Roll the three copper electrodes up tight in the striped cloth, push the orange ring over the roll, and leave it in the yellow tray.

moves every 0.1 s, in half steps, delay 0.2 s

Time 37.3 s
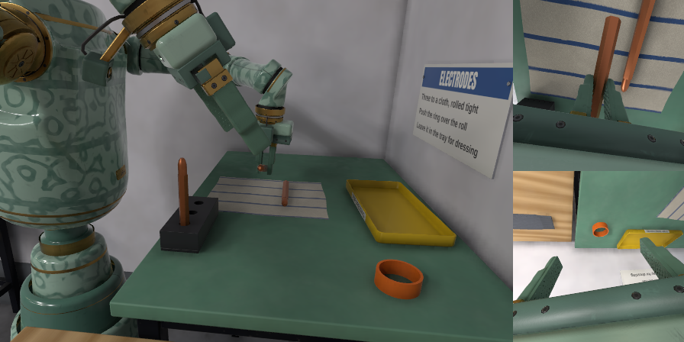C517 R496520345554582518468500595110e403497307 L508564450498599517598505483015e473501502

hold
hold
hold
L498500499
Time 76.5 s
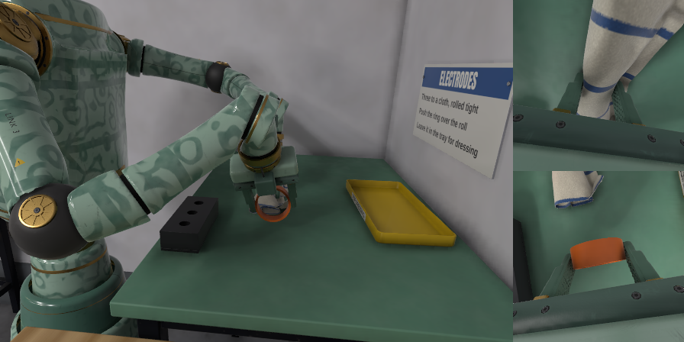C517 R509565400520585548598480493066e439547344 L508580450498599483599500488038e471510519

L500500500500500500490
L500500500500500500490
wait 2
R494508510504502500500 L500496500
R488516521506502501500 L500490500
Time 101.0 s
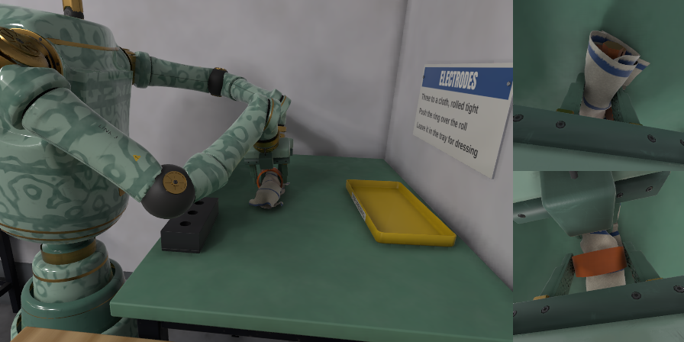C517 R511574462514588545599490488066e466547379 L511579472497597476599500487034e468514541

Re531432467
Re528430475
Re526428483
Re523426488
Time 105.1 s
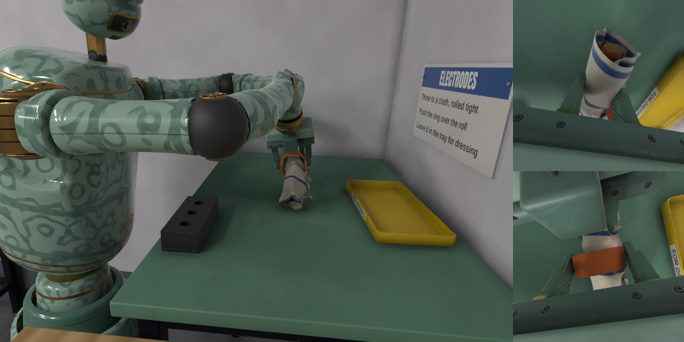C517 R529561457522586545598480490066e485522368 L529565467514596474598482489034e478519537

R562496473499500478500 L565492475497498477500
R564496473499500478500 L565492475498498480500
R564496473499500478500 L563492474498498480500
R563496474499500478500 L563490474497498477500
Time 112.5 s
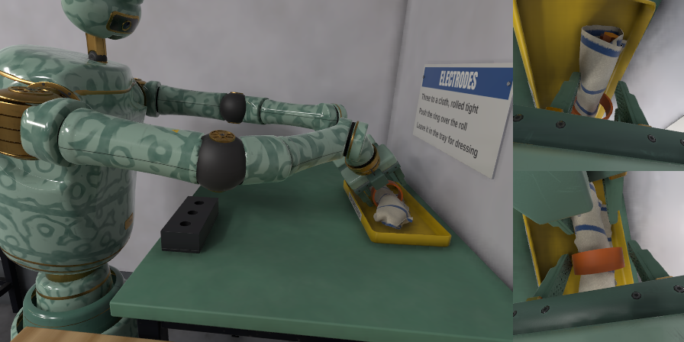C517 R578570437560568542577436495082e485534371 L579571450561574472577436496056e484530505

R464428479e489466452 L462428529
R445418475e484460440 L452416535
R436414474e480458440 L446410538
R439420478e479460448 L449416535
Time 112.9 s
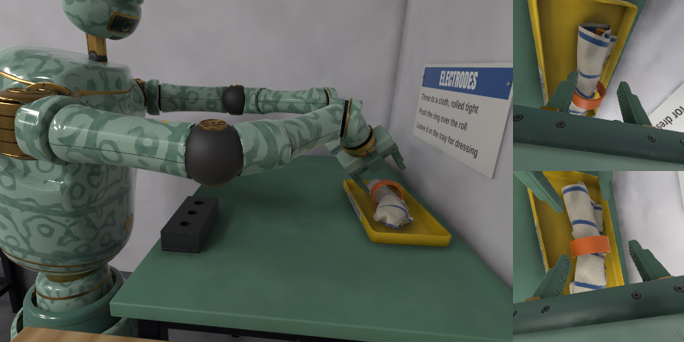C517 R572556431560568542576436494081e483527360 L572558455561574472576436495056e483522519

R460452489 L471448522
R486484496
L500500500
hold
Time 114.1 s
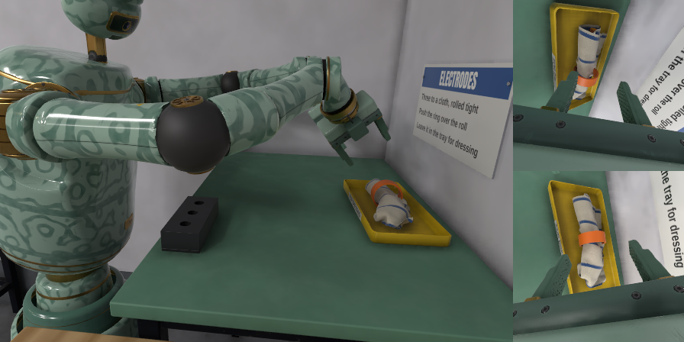C517 R561543427560568543577436495081e480521353 L563544461560575472577436495056e481516527

R512524507498504503500 L506520485500502500506
R530550513496508507503 L515542470499504502511e509516468
R536562514493510508500 L520552465501504503500
R533560515493510508500 L518550464501504503505
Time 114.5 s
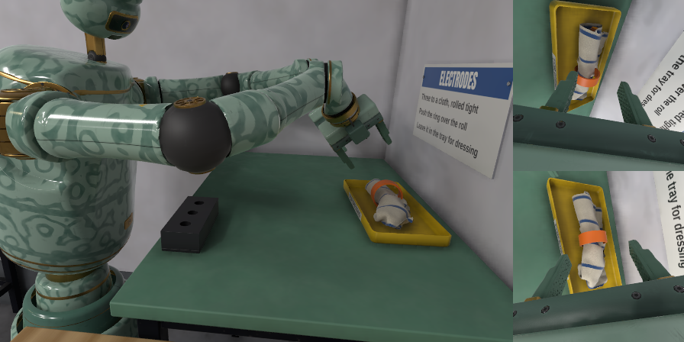C517 R565548429559570540578438494081e482523357 L565549457559575471577437494066e482518524

R531558514493510508500 L517550463501504503500
R530554513494510506500 L516546468499504502500
R518532508496506502500 L510526483
R505508503 L501506494500500500500
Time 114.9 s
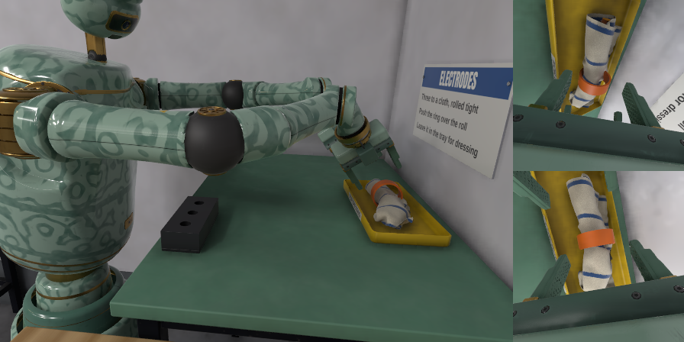C517 R572562432557576532581443491084e485527368 L570560450556576469578439491071e484524514

hold
R498498499500500500500
R500500500
hold
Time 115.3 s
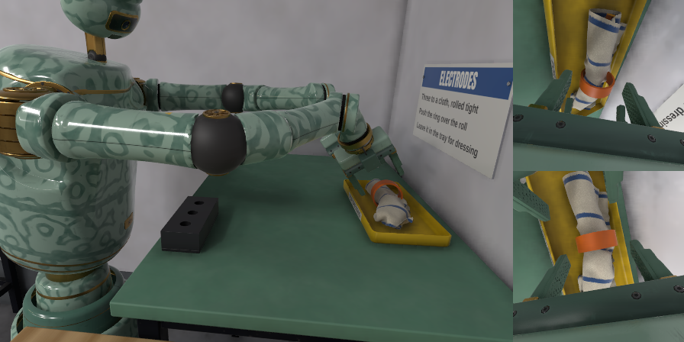C517 R573563432557576531581443491084e486527370 L570561449556577469578439491071e484524513

R497498501
hold
R497498501 L498498503
R494498503 L494498506 B502500499
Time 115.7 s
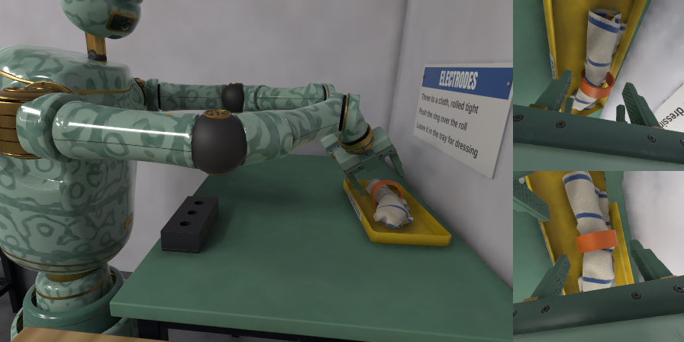C517 R573563432557576531582443491084e486527370 L570561449556577469578439491071e484524513

R489498507 L489498507500498500500 B505500497
R486500513500498500500 L485500510 B507500495
R482500515 L482500515500498500500 B509500494
R478498517500496500500 L477498519500498500500 B511500493
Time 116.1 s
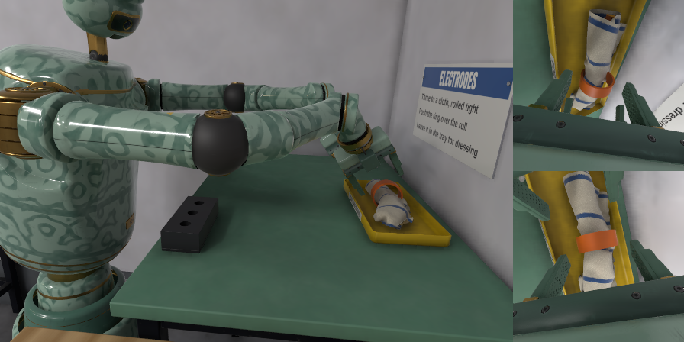C517 R573563432557576531581443491084e487527368 L570561449556576469578439491071e486524515

R475498523 L474498522500496500500 B513500492
R473500523500496500500 L471500522 B514500491
R471498522500496500500 L471500522500498500500 B514500491
R470498524499496502500 L468498523500496500500 B515500491
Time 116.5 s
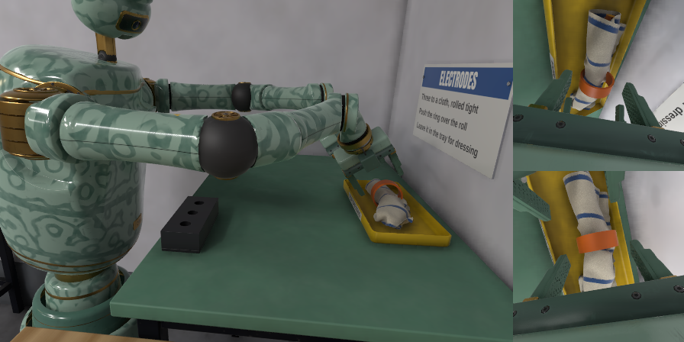C517 R573563432557576531581443491084e490527365 L570561449557576469578438491071e492524521

R470498524499496502500 L468498523500496500500 B515500491
R473500523502496501500 L471500522500496500500 B514500491
R474498522500496500500 L472500521e492490530 B513500491
R475498520500496500500e501492498 L473498519502498501500 B512500492
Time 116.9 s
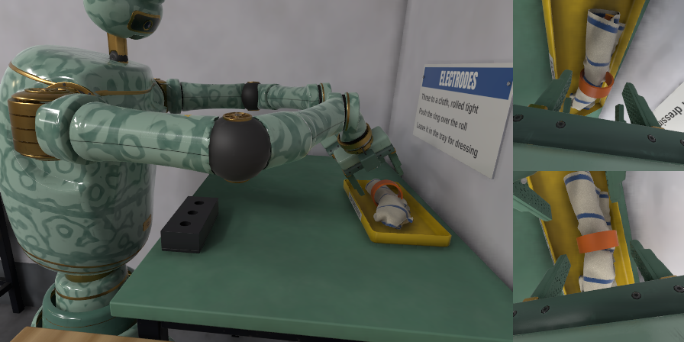C517 R573563432557576531582443491084e494527361 L570561449557576469578438492071e499523526

R478498517 L478498517 B511500493
R482498515500498500500 L482498515499498502500 B509500495
R487500511 L485498510499498502500 B507500496
R489498507 L490498506 B504500497
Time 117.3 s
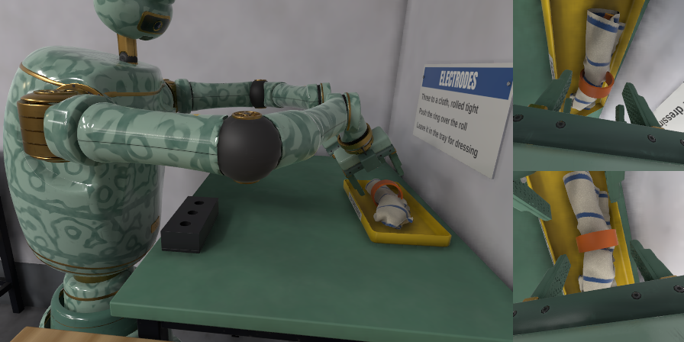C517 R573563432557576531582443491084e497526359 L570561449557576469578438491071e504522529

hold
L497498501
L497498501
hold
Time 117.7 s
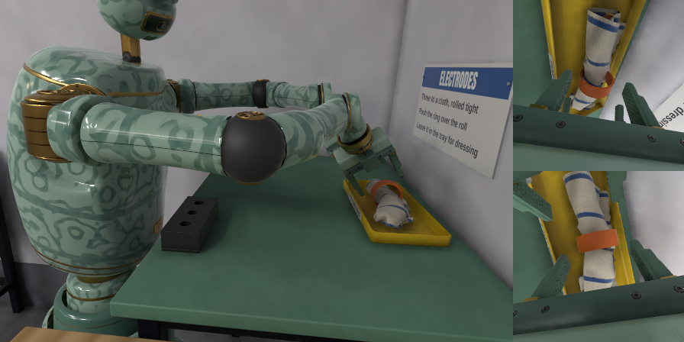C517 R573563432557576531582443490084e498526358 L570561449556577469578439491071e505522530

hold
hold
R508506502504502516500 L504502500503500515503
R516516505507502532500 L510506499505500531506
R517520507508502537500 L514508499505500535500
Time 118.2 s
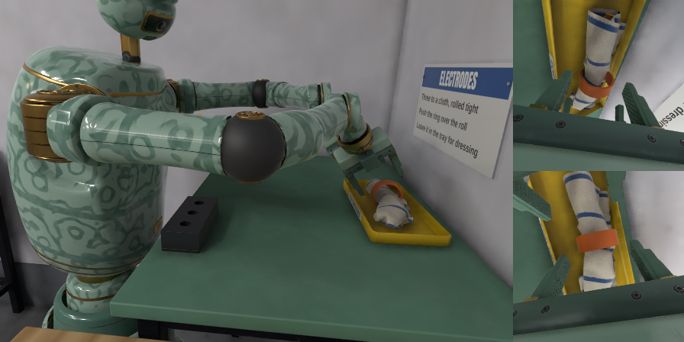C517 R573564432553579531584447489084e498526360 L570561449552579469581443490075e505521528

R514518508509502536500 L512506500503500534503
R513518510508500523500 L510504499505498535500
R511522509503500511500 L510504499505498535503
R511524509 L509504496505500535500
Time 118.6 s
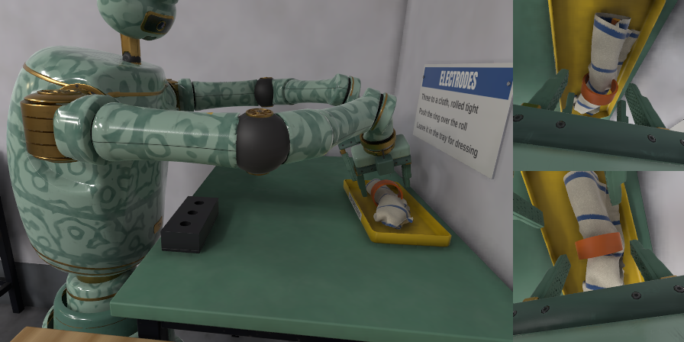C517 R577568434532587536595471486084e501527372 L573563449529592472594467489080e508519516

R509522512500502500467 L507504500504500533500
R505514507 L503502499503500518500
hold
L501498503500498500500
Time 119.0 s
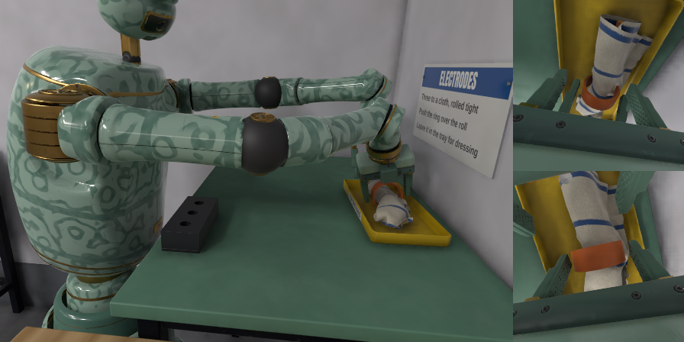C517 R579573436531588537595473485067e501529377 L575564448507596475599489488083e509519498

hold
hold
hold
hold
hold
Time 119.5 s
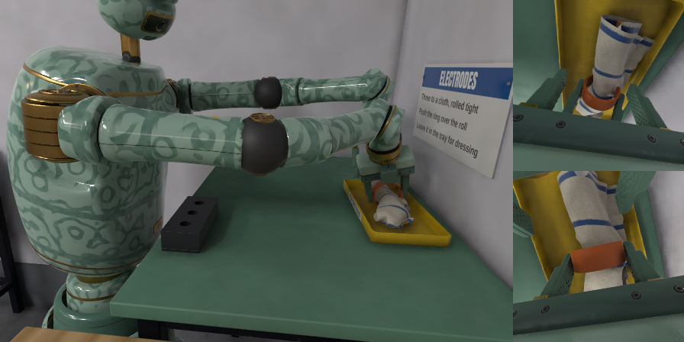C517 R579573436531588536595472485067e501529377 L576564448507596475599490489083e509519498

hold
L500500500
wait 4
R495496501
R490492501
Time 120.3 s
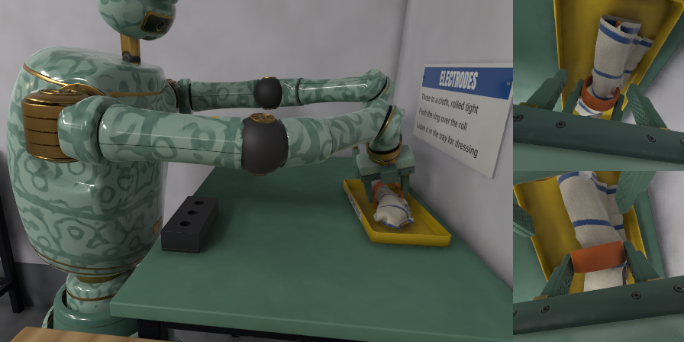C517 R579573436531588536595472485067e501529377 L576564448507596475599490489083e509519498

R485490503501500503500
R478488501
R476488502502498504500
R476486502501498505500
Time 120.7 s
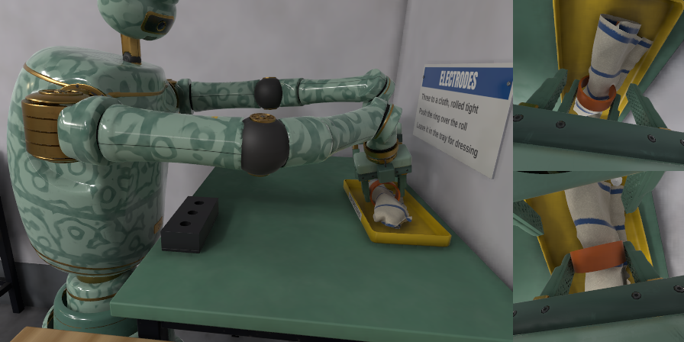C517 R576573436530588536595473485067e501529374 L576564448507596475599490489083e509519498

R483488502
hold
hold
hold
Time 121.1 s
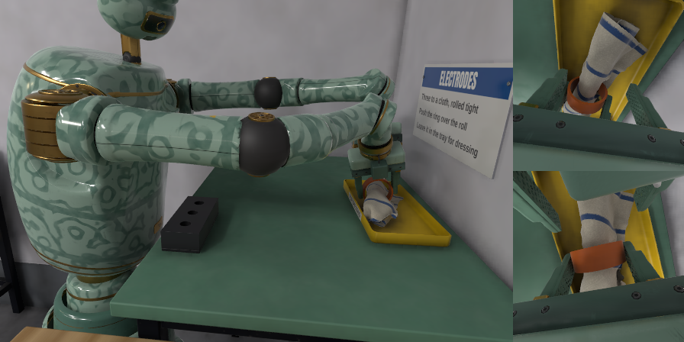C517 R573571437528589536596476486067e501528373 L576564448507596475599490489083e509519498

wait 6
L503516499503502495500
L508534498505504491500
L508536498502504492500
L505530499501504494500
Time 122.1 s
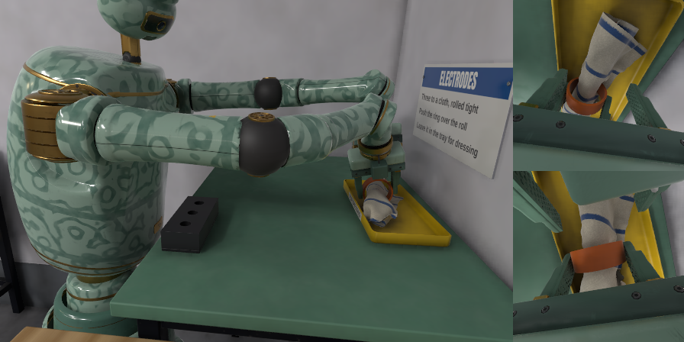C517 R573571437528589536596476486067e501528373 L577567448509597476598487487083e509521498

L503524499
L498522499
L497522501
L497518501501500498460
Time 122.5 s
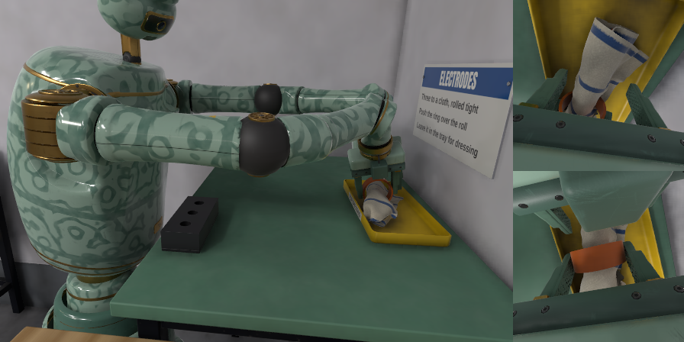C517 R573571437528589536596476486067e501528373 L578574448512597477598484485083e509524498

L497510501501500498460
L496504500500500500460
L496502500500500500460
L496502500500500500490
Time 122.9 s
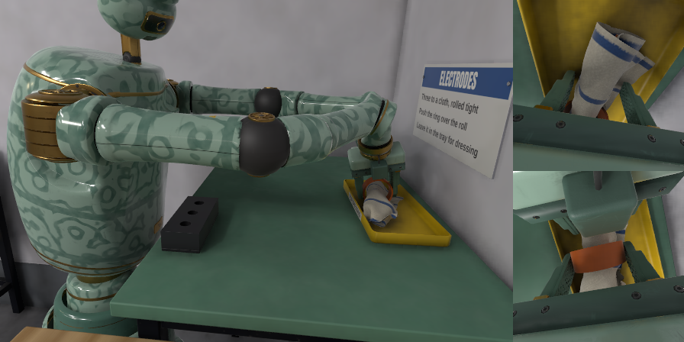C517 R573571437528589536596476486067e501528373 L578578448512597477598484485040e509526498

L497502501500498500490
L499502502500498500490
L499502502500498500490
hold
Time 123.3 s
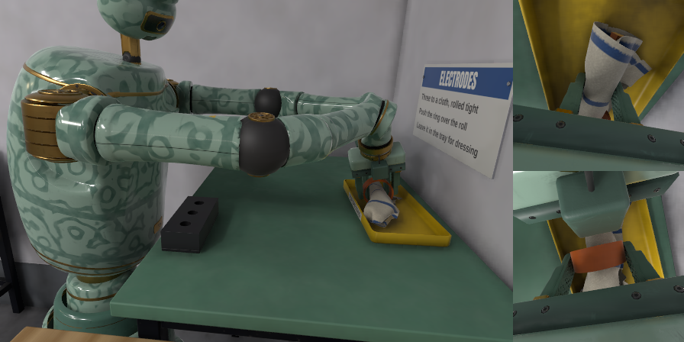C517 R574572436528589536596476485067e501528373 L577578448512597477598484485035e509526499

R495492501503500499500
hold
hold
hold
R497488501 L496494502
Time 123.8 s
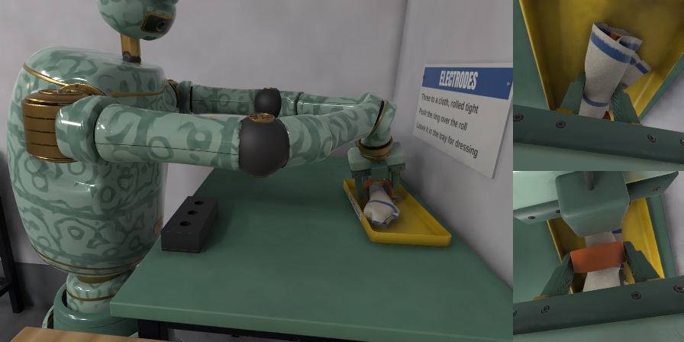C517 R574572436528589536596476485067e501528372 L577578448512597477598484485035e509526499

R499482502 L492486502
R500480500 L492482502
R500480500 L491478499e500482507
R498472499501498498500 L489468498
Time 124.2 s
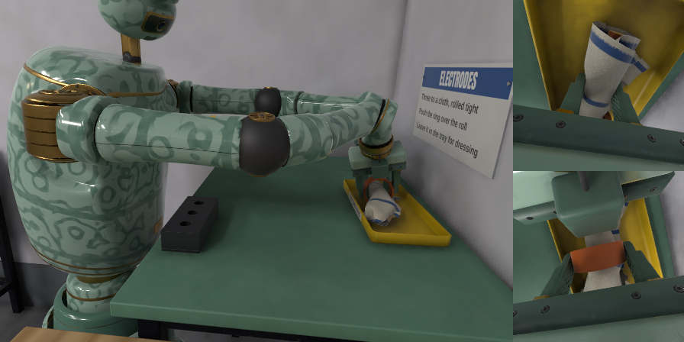C517 R574570437528589537596476485067e501527373 L577577448512597477598484486035e509525501

R496462500 L488460500
R490462501 L486460501500498500500
R481468501501498498500 L478466501
R459474504e496484467 L454474503499500502500
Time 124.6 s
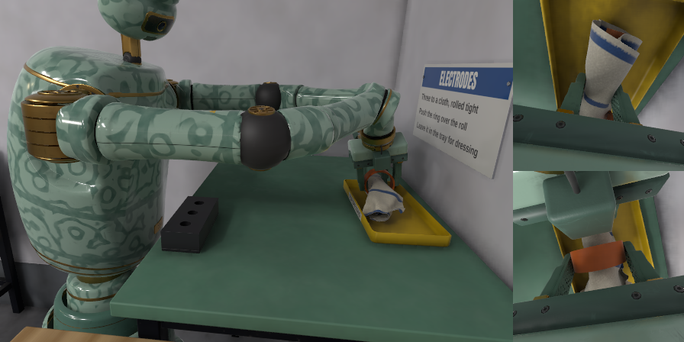C517 R573564437527589537596476487067e501524373 L575571448513597478598484486034e509521503

R433482507502500501500e491484451 L431480506498500503500
R418490510501498503500e490490450 L416488509499500506500
R413496510e490494457 L412494509500500507500
R412500509502498504500e487494458 L413498510500500507500
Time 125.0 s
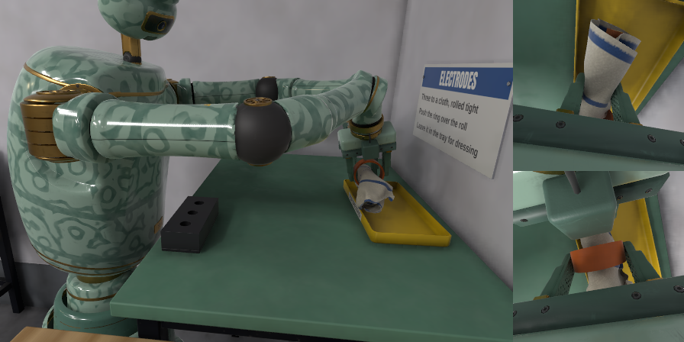C517 R562560438527589537596476487067e499521363 L564567450512597478598485488034e508518517

R413504510501498505500 L414502508
R426510508 L429504507501500505500
R440514507501500503500 L443508506500500507500
R446518506501500505500 L450514506
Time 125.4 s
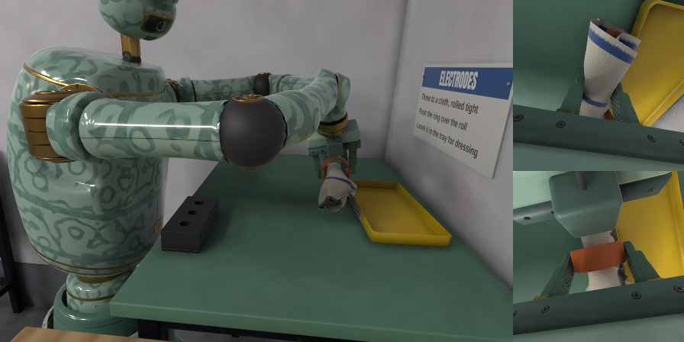C517 R546561440524589538597478488067e497520357 L547567451509597478599488489034e506516526

R449522505 L450518506500500504500
R449522505501498503500 L450518506500500504500
R453522505501500503500 L456520504500500504500
R467518504501500503500 L470518503500500504500
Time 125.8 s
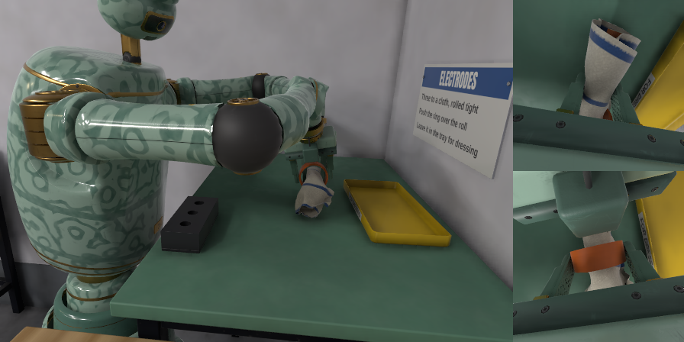C517 R533566441522590538597481488067e496522352 L534572453505598479599493489034e504518532

R483514502 L486512501501500503500
R490512501 L493510500501500503500
R490512501 L493510500
R493506500 L496504500
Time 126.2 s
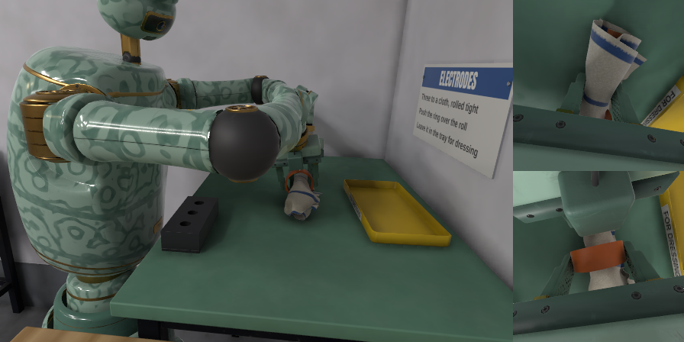C517 R527570442521590538598482488067e495524352 L529576454502598479599496488034e503520533

hold
R497496501 L500498500
hold
hold
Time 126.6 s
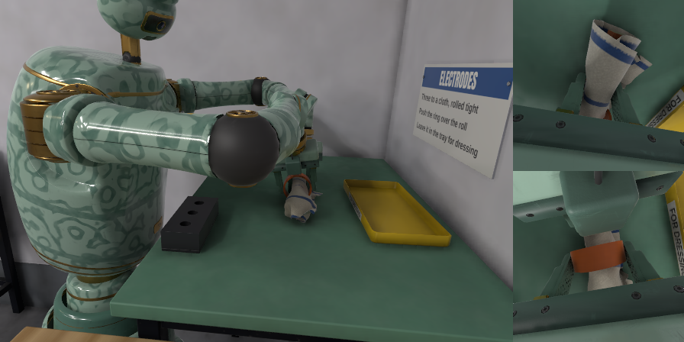C517 R527572442521590538598482488067e495525352 L528578454501598479599496488034e503520533

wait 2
R498498499 L500494500
R502500497 L500492500
R503502495 L498492499
R502500492 L497490501
R500500479
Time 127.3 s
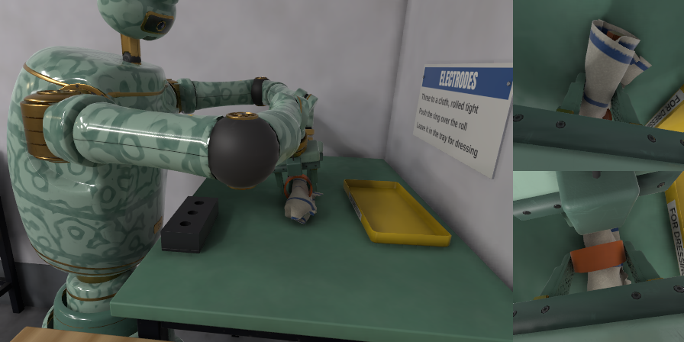C517 R527573442521590539598483489067e495525351 L528578454501598479599496489034e503520533

R498498468
R495498465
R495498465
R495498465
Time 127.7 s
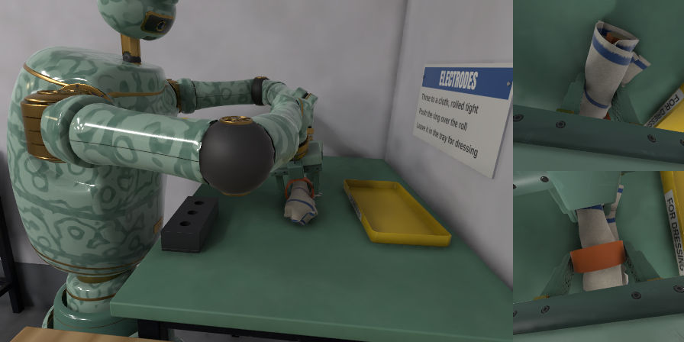C517 R527573436521590539598482489067e493526346 L528577454501598479599496489034e503520533

R495498465
R495500465
R496498467
R495498481
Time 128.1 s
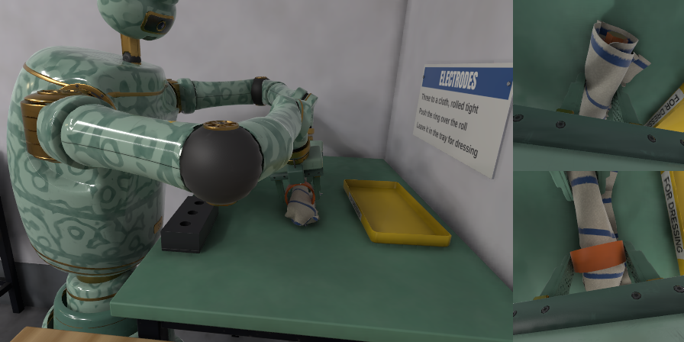C517 R527573429521590539598482489067e490526341 L528577454501598479599496489034e503520533

R497498494
hold
hold
hold
R498498487
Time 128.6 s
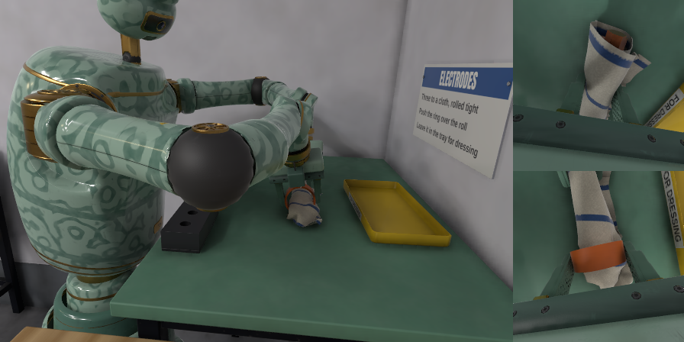C517 R526573426521590539598482489067e487527338 L528577454501598479599496489034e503520533

R498498476
R498498471
R500498472
R500498472
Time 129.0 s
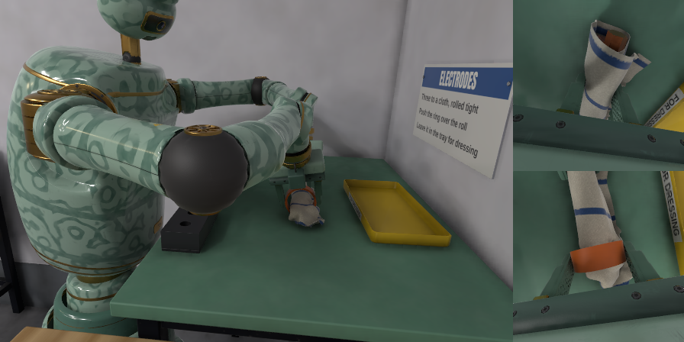C517 R526573421521590539598482489067e485527334 L528577454501598479599496489034e503520533

R499498469
R498498468
R496498467
R496498467
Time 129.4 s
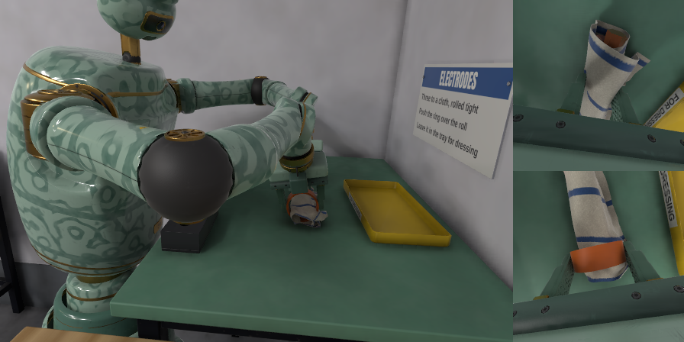C517 R526573415521590539598482489067e481527330 L528577454501598479599496489034e503520533

R496498467
R496498467
R496498467
R497496470
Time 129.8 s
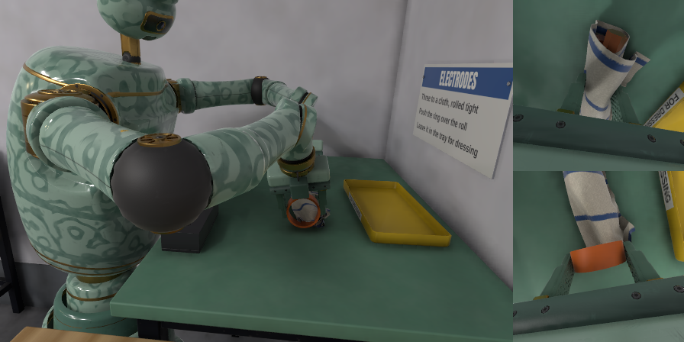C517 R526573408521590539598482489067e476528325 L528577454501598479599496489034e503520533

R497496470
R496498467
R497498470
R497498482
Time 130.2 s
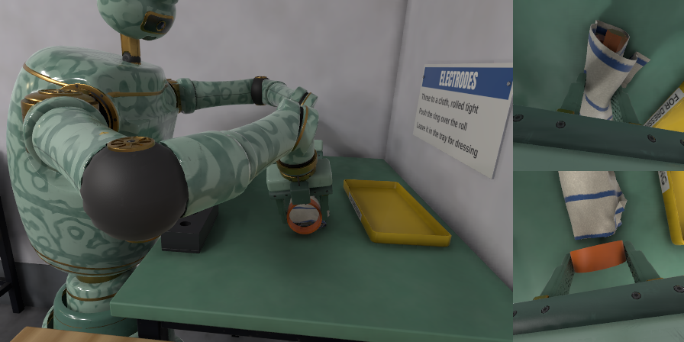C517 R525572400521590539598482489067e471528321 L528577454501598479599496489034e503520533

hold
hold
hold
L500502500500500500490
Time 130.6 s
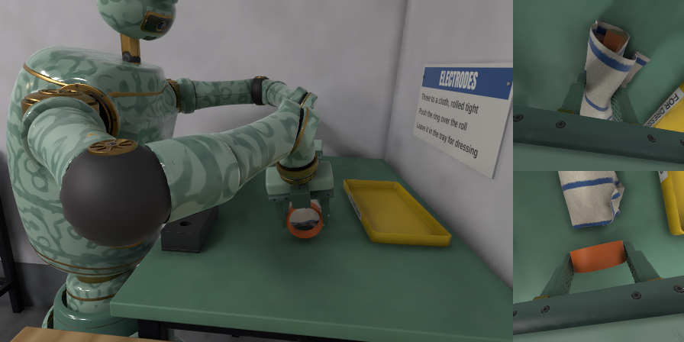C517 R525572398521590539598483489067e470528320 L528576454501598479599497488029e503519533

L500502500500500500490
L500502500501500498490
L499506502501500498490
L499506502500500500490
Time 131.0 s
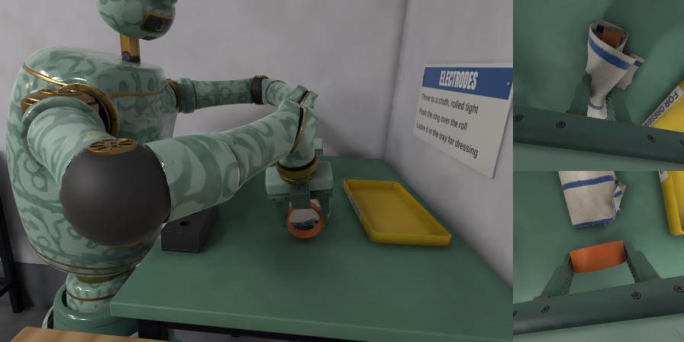C517 R525572398521590539598482489067e470528320 L528576453501598479599496489021e503519533

L499506502500500500490
L501510503
L501514503
L499520502
L499524502
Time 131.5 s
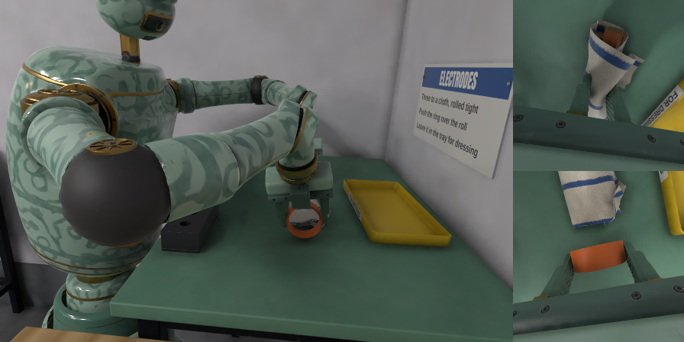C517 R524572398521590539598482489067e470528320 L528576453502598478599496489020e503519533

L501530503502500501522
hold
hold
L498498499
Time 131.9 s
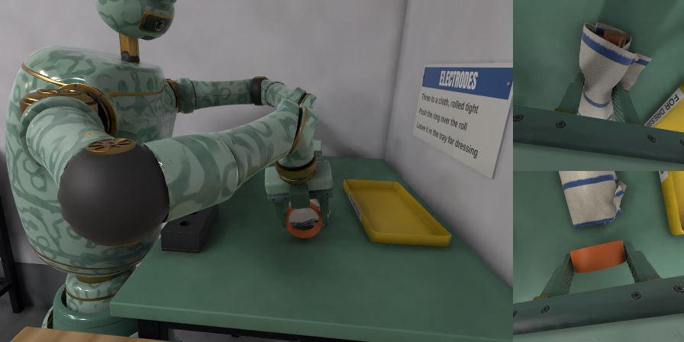C517 R524573398521590539598482489067e470528320 L528579454502598479599496489043e503520533

hold
hold
hold
hold
